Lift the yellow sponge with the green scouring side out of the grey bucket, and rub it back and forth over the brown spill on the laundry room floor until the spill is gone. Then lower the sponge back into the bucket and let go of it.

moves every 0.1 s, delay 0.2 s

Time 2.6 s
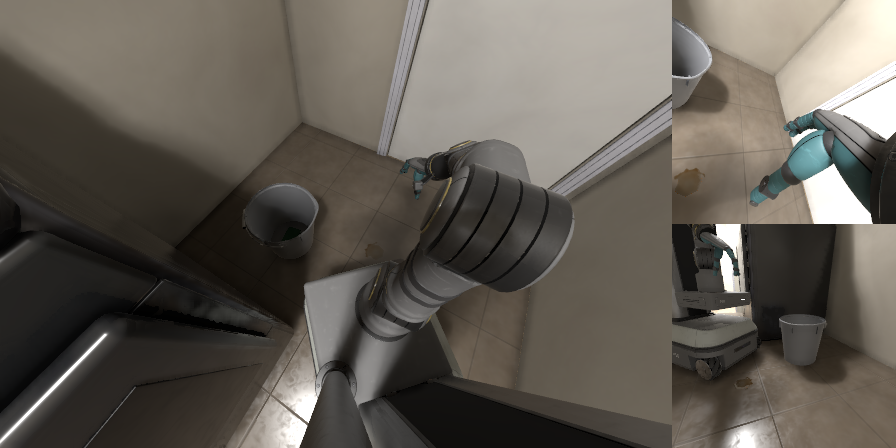C561 R554629354500600500475500597080t513490603i518589604m503590605e531542271

hold
R500503500
R500510500e500509500
R500518500e500518500
R500523500e500525499
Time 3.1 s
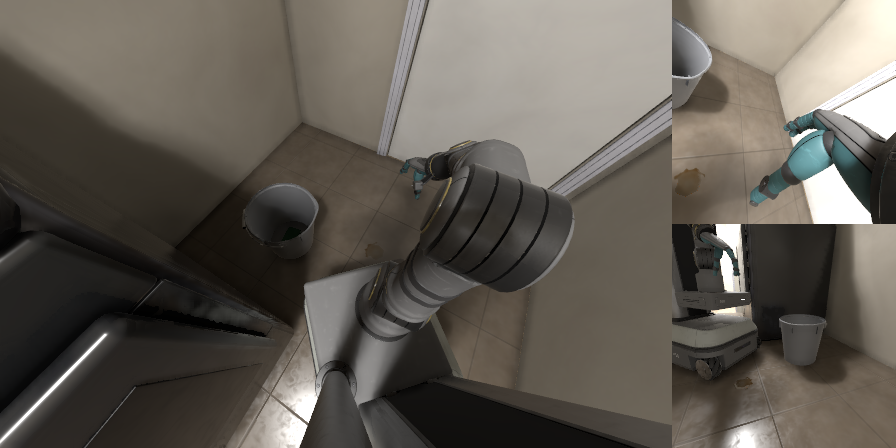C561 R554629354500600500475500597080t513490603i518589604m503590605e531543271

R500520501e499523499
R500513501
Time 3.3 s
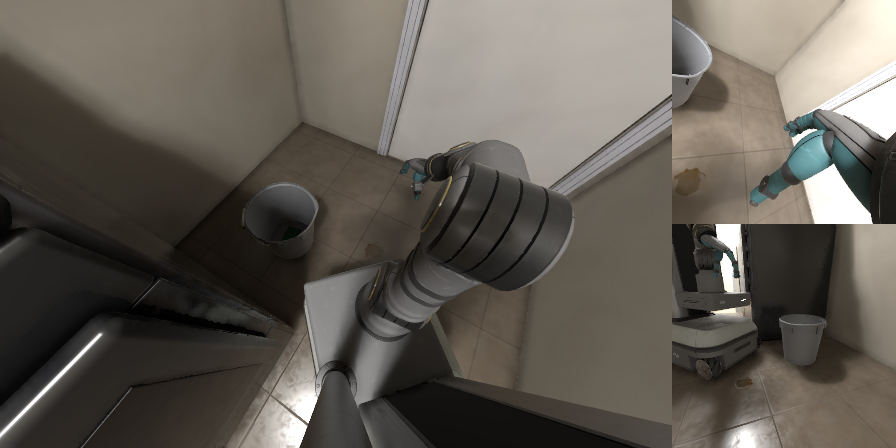C561 R554631354500600500475500597080t513490603i518589604m503590605e531545271

hold
hold
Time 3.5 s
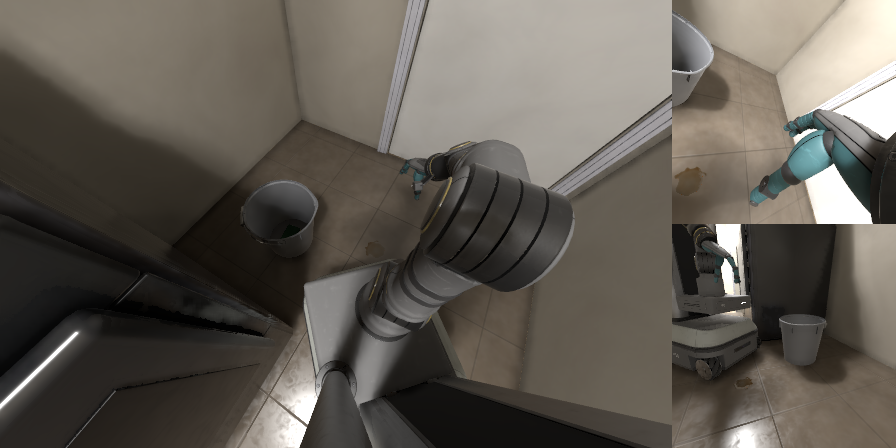C561 R550632360500600500474500597080t513490603i518589604m503590605e527546276

hold
hold
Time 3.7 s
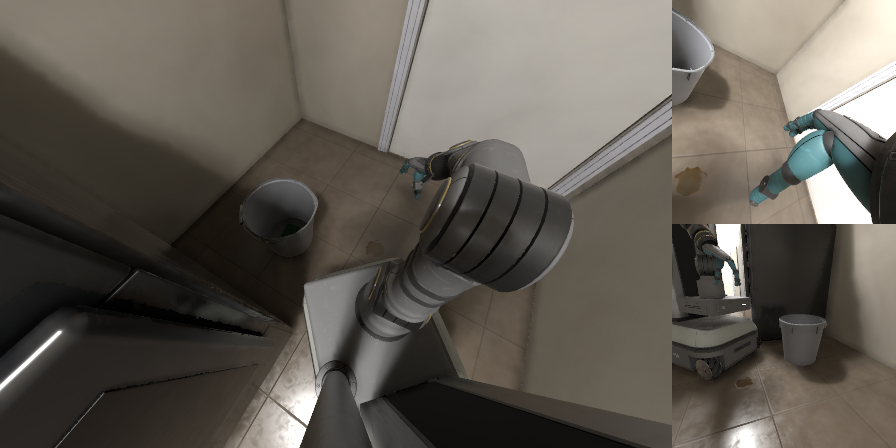C561 R551631358500600500474500597080t513490603i518589604m503590605e528544274

R499499504501500500500
R496497514503499499500
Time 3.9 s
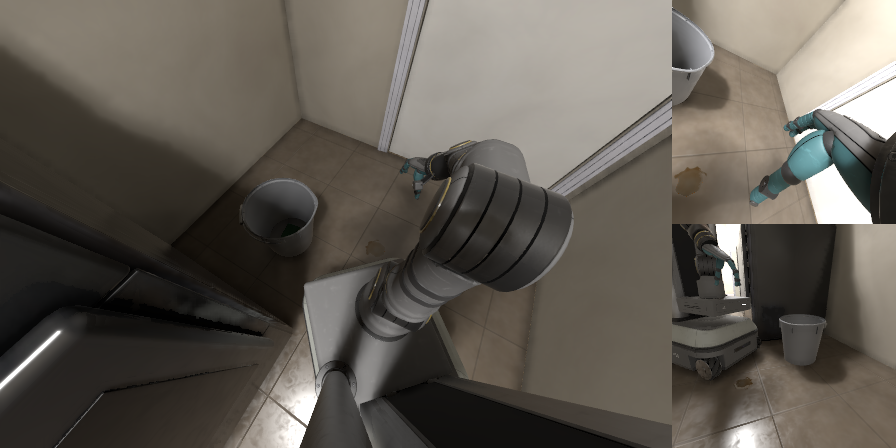C561 R551631358500600500474500597080t513490603i518589604m503590605e528544274

R490494529507498498500
R482492546511497497500
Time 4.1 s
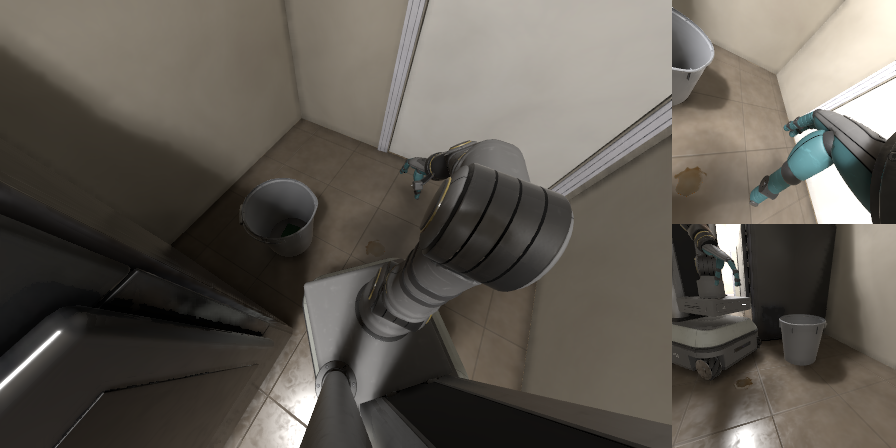C561 R550631359500600501475499597080t513490603i518589604m503590605e528544275

R473489561515497496500
R462488573518498496500
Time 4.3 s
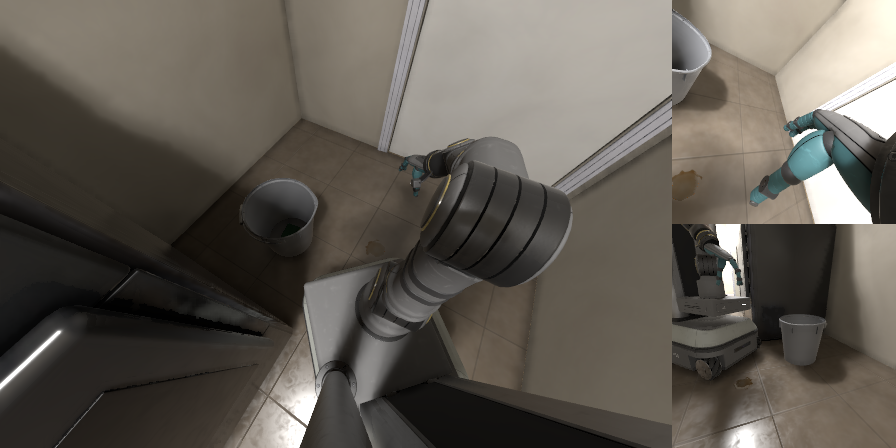C561 R549630363501600504473496596080t513490603i518589604m503590605e529544277

R449489579518499496500
R436493580516501496500e495509544
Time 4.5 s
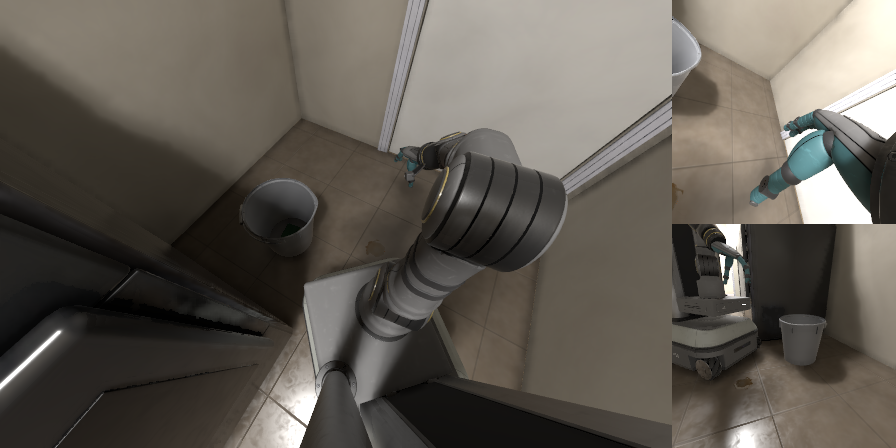C561 R545628373503599512471489595080t513490603i518589604m503590605e530545282

R423500573512502497500e488513547
R410510561507503497500
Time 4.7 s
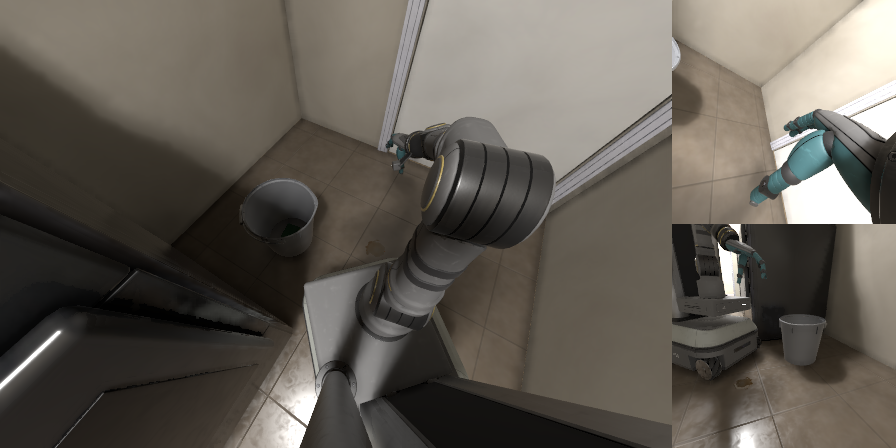C561 R537626386505597522471480594080t513490603i518589604m503590605e530546289

R398521544500503498500e474520547
R388533523492503498500e467523544
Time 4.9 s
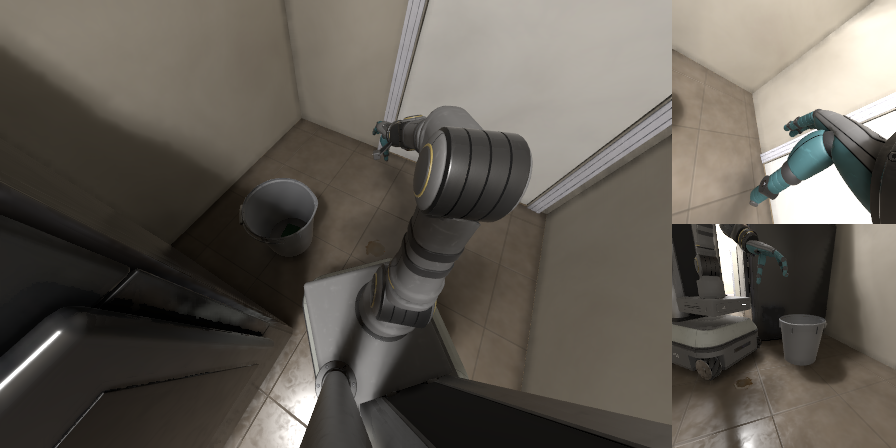C561 R525626398507596528471475592080t513490603i518589604m503590605e527548296

R383543500484501499500e461526539
R381552477477498499500e457528533
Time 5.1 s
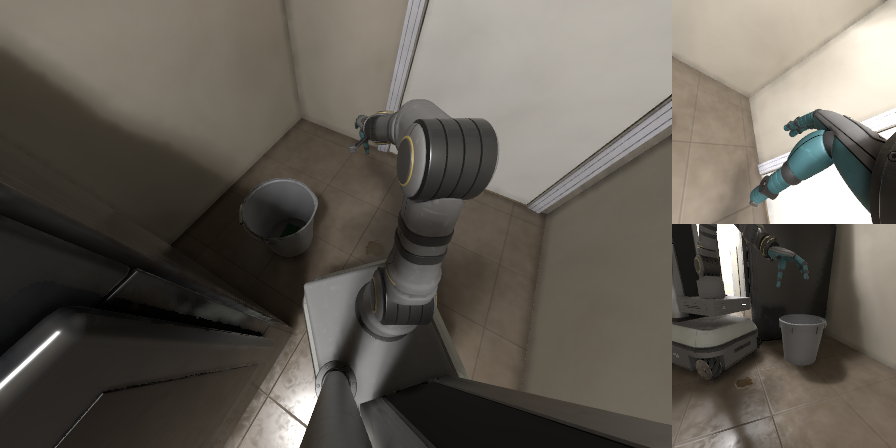C561 R509630405509595528473475593080t513490603i518589604m503590605e523551304

R384555456473495499500e455528526
R392554441471492499500e457527519
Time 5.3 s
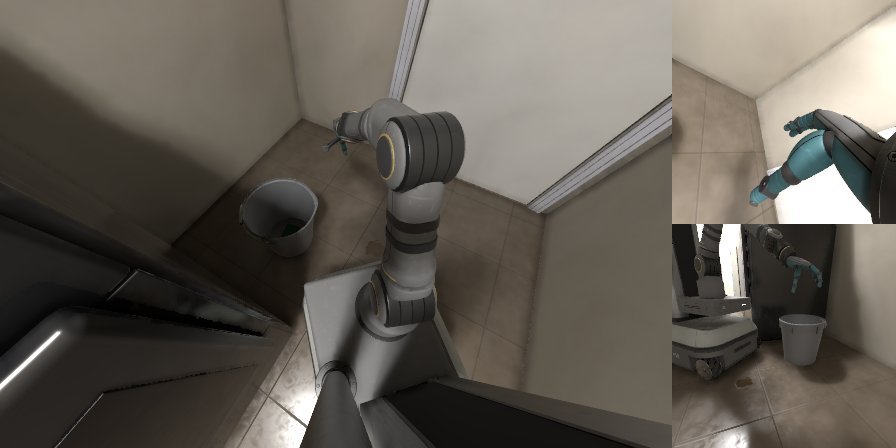C561 R491637405510598520474483595080t513490603i518589604m503590605e517556310

R405548433471491499500e461525513
R421539434474490500500e467522508
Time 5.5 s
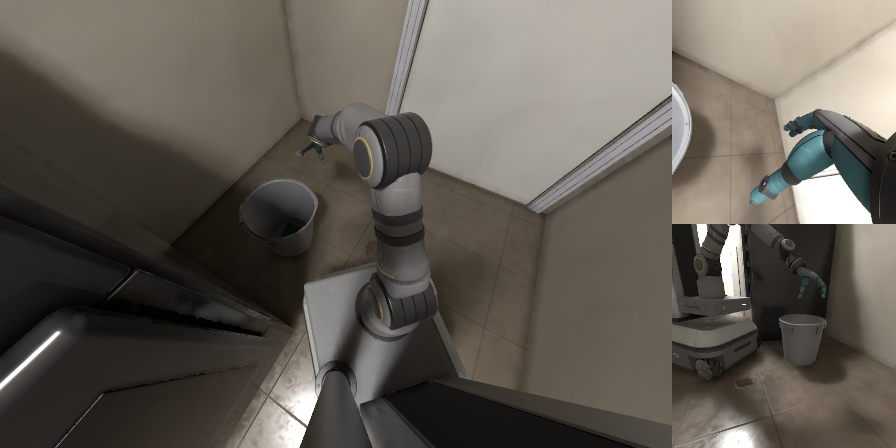C561 R473646398510599505471498596080t513490603i518589604m503590605e510560313

R439529442478491500500e474518504
R458519457484493501500e482513502
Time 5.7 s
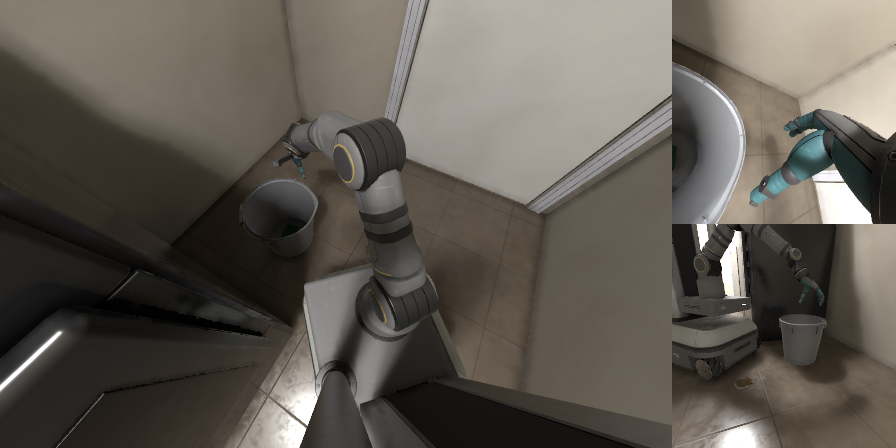C561 R458654387511599490466513593080t513490603i518589604m503590605e504564315

R476510474
hold
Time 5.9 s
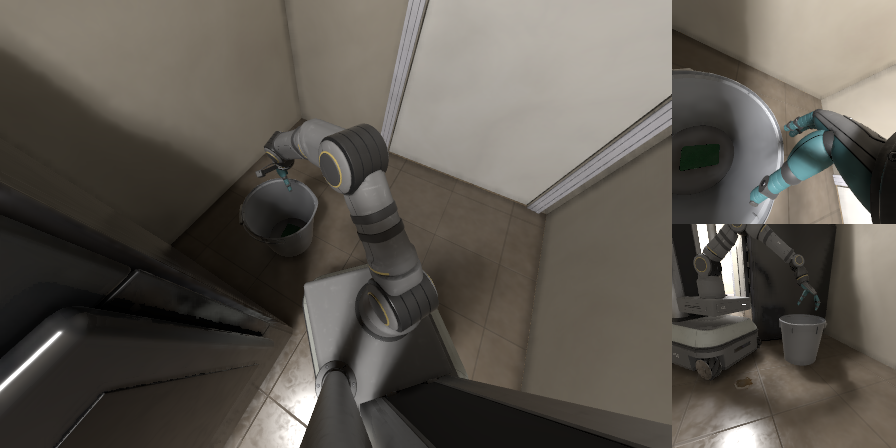C561 R448658377512597479462524589080t513490603i518589604m503590605e500567315

R497501496
R499500499499500500500
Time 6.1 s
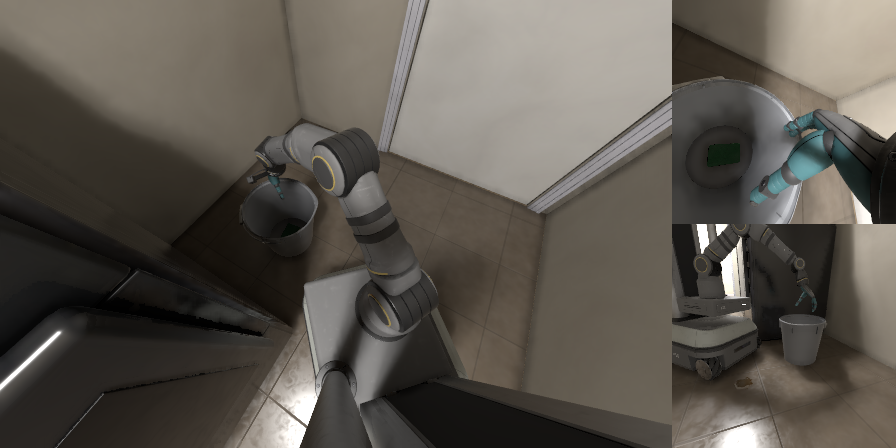C561 R445660373512596475460528587080t513490603i518589604m503590605e499567315

hold
hold
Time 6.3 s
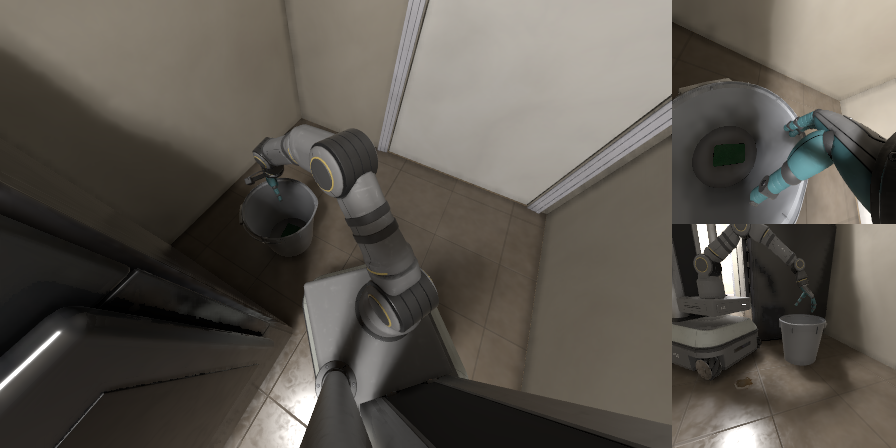C561 R444660372512596474460529587080t513490603i518589604m503590605e499567315

R501500500
R499504500500498500500
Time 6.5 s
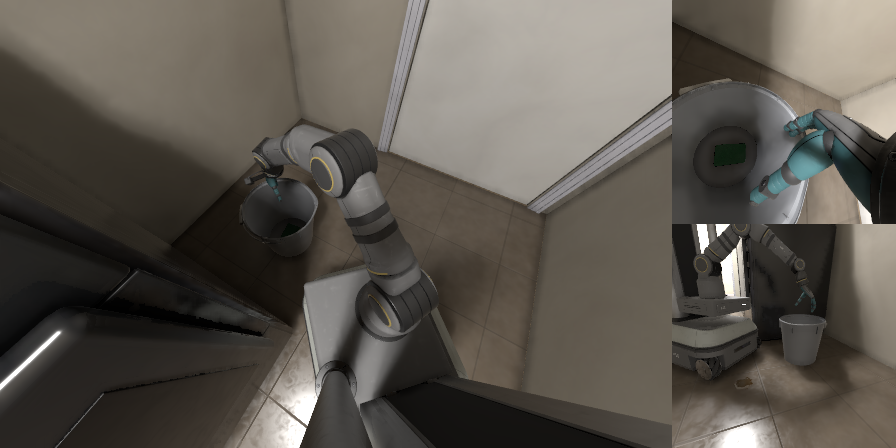C561 R444660372512596473460529587080t513490603i518589604m503590605e499567315

R496515500499494501500
R491530501498489501500e492520513
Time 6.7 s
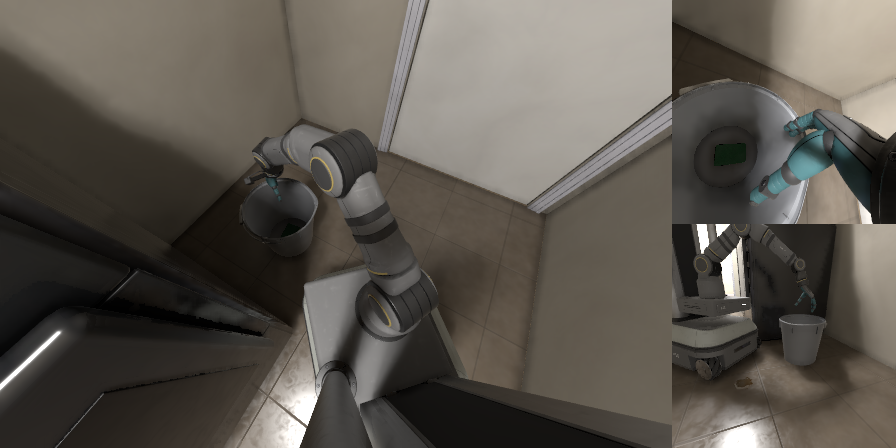C561 R444660372513596473460529587080t513490603i518589604m503590605e499568315

R488548501497483502500e487532518
R485565500497477502500e483543520
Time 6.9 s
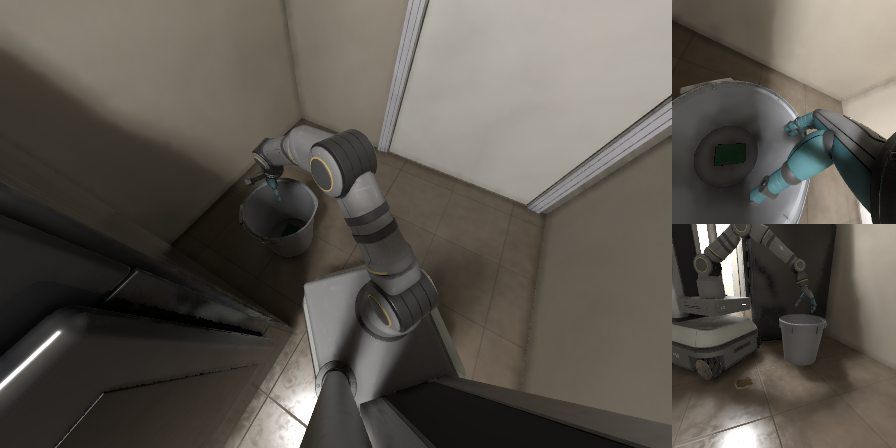C561 R443662372513596473457530585080t513490603i518589604m503590605e498570317

R486579498499474503500e483554524
R489589497501472503500e484562522
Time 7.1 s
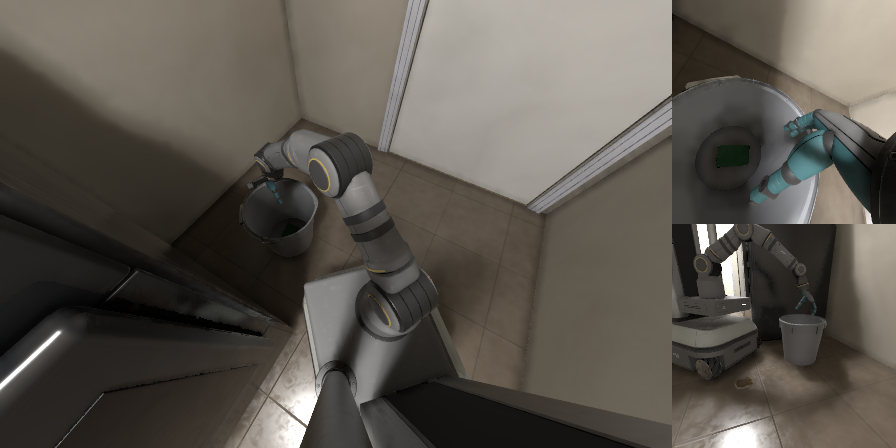C561 R441670372515595473449531580080t513490603i518589604m503590605e496576320

R494595494503472503500e486567518
R499595492505473502500e488569513
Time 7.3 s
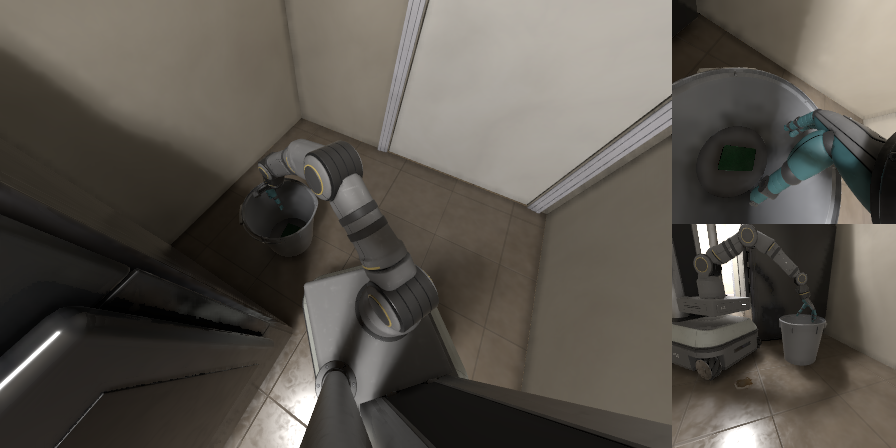C561 R439682372518595474437531571080t513490603i518589604m503590605e493585324

R504589490507476501500e493565509
R508577490507479500500e495556504
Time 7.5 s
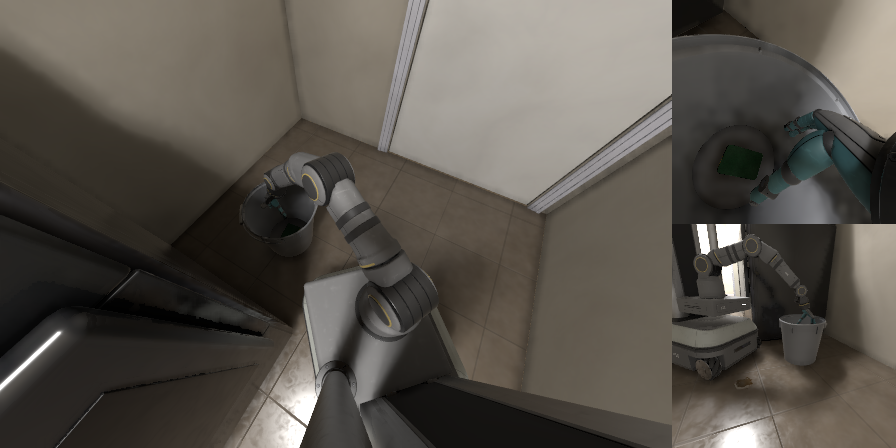C561 R438698371520595478426529561080t513490603i518589604m503590605e491596326

R510562491506484500500e498546501
R508543493505489500500
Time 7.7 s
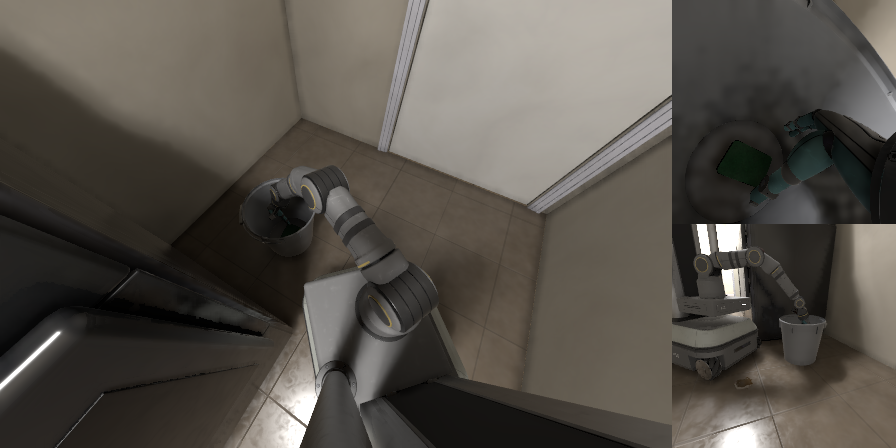C561 R439712370522596484419527552080t513490603i518589604m503590605e490606327

R506524496
hold
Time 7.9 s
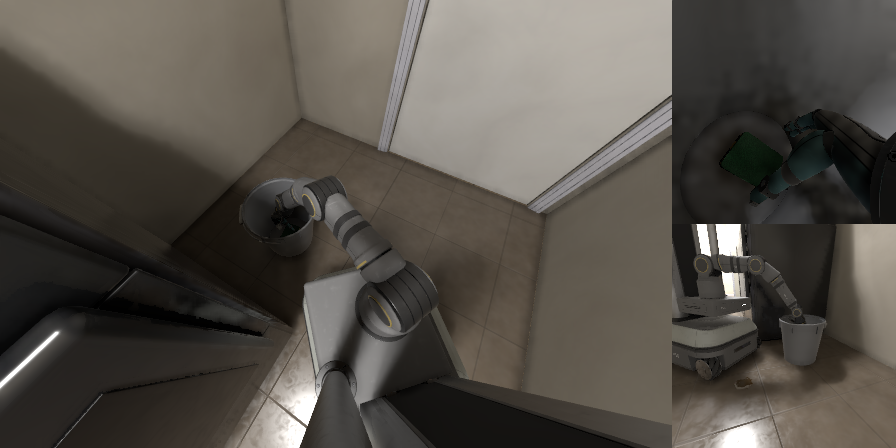C561 R440721369524597489415526545080t513490603i518589604m503590605e490612327

hold
R500500500
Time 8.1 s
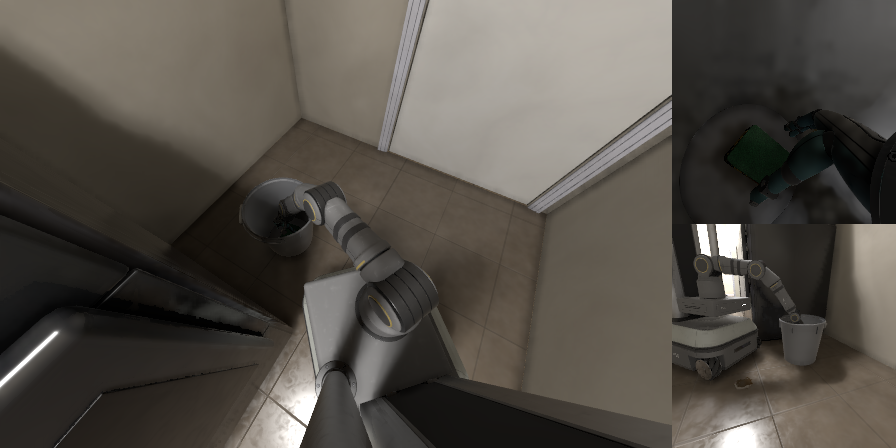C561 R441725368524597492413525543080t513490603i518589604m503590605e490614327

hold
hold
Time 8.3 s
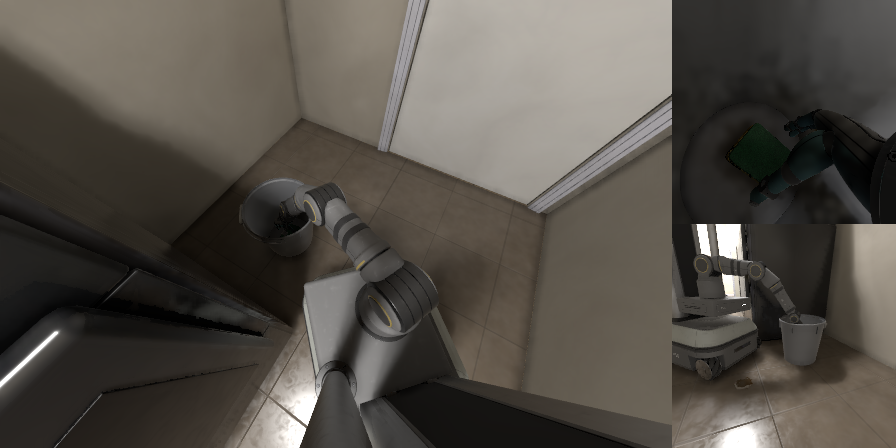C561 R441726368524597492413525543080t513490603i518589604m503590605e490614327

hold
hold
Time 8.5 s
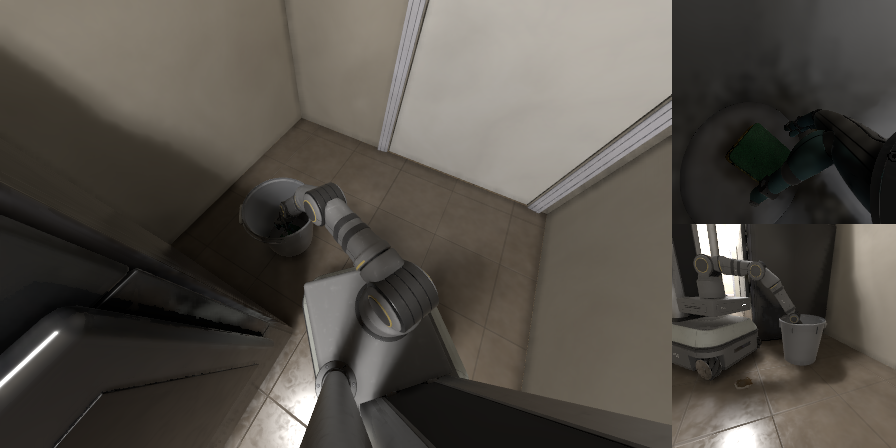C561 R441726368524597492413525543080t513490603i518589604m503590605e490614327

hold
hold
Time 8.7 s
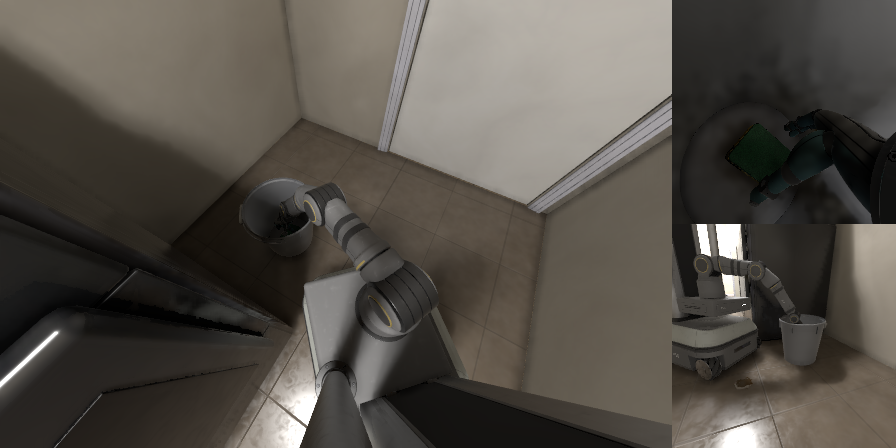C561 R441726368524597492413525543080t513490603i518589604m503590605e490614327

R501508502t500504501i500496501m500496500
R501517503m500495500
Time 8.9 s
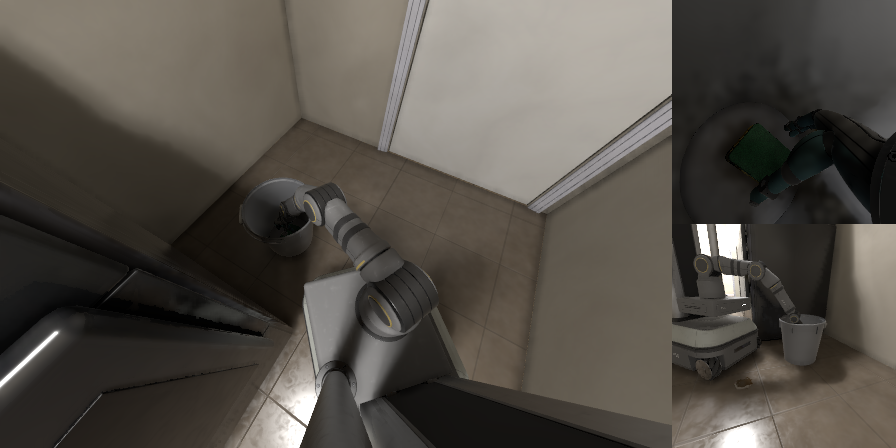C561 R441726368524597492413525543080t513490603i518589604m503590605e490614327

R501525504t500501500i500499500m500499500
R501527503t500507502i500496501m500496500
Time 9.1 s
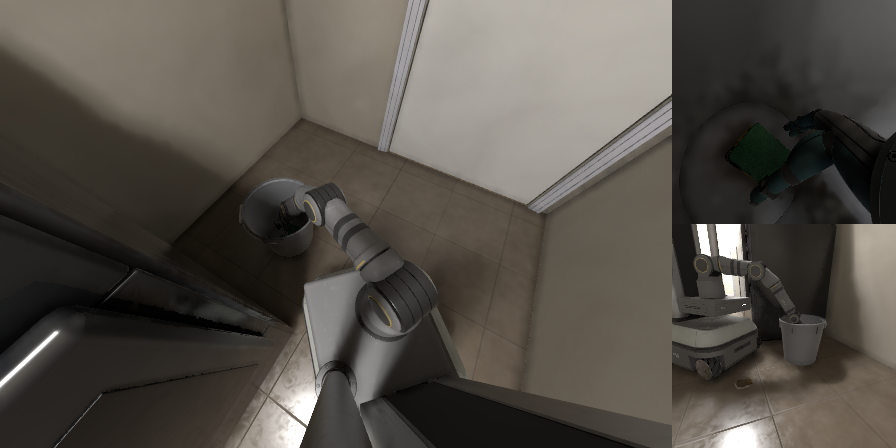C561 R441727368524597492413525543080t513492604i518587605m503588605e490616327

R501523501t500501500i500499500m500498500
R500517501t500501500
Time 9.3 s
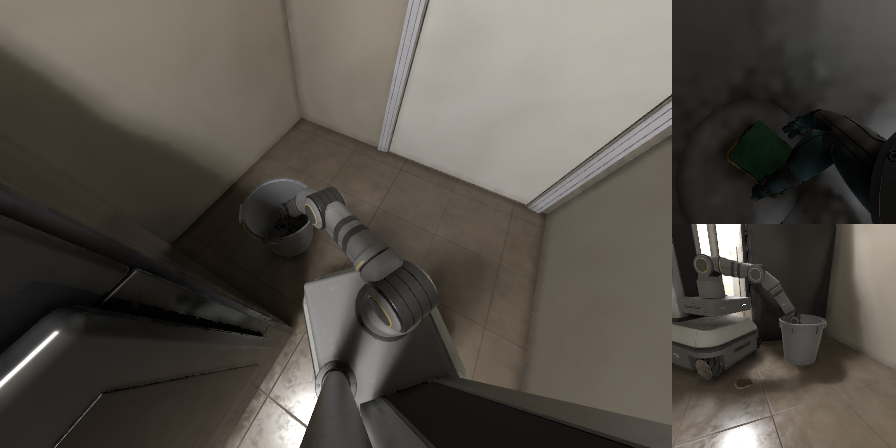C561 R441731369524597492413525543080t513493604i518586605m503586605e490621327

R500510500
hold
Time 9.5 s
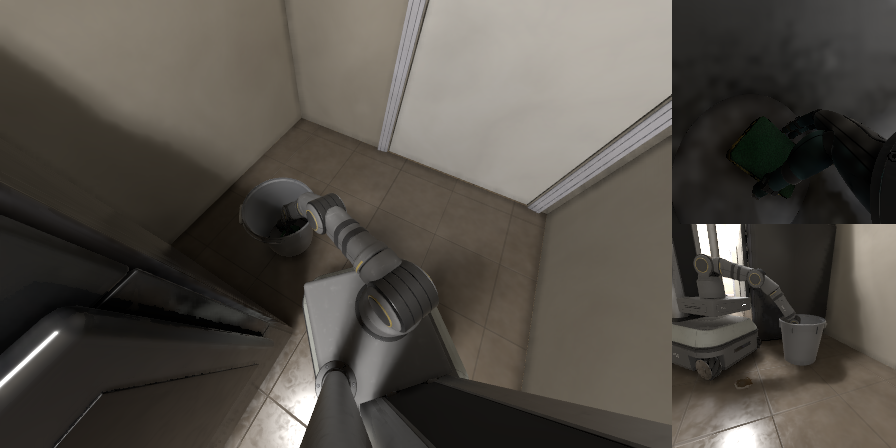C561 R441735369524597492413525543075t513496605i518584606m503584605e490625326

hold
hold
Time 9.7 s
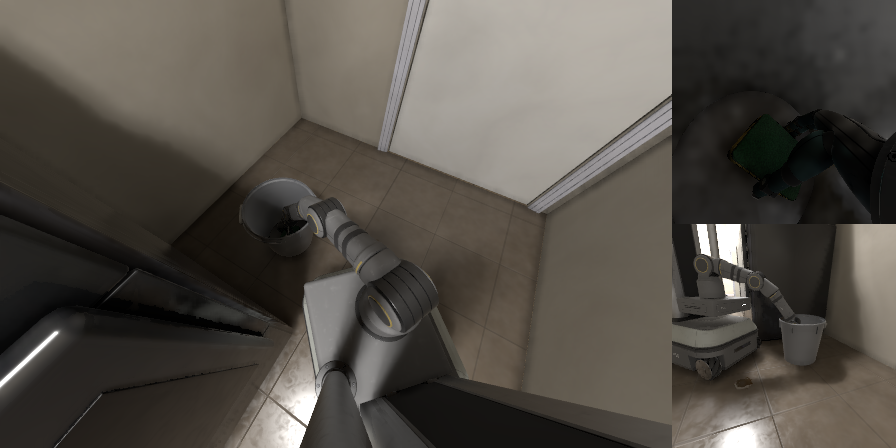C561 R441736369524597492413525543077t513495604i518584605m503584605e491627325

hold
R499499500t500506500i500494500m500494500
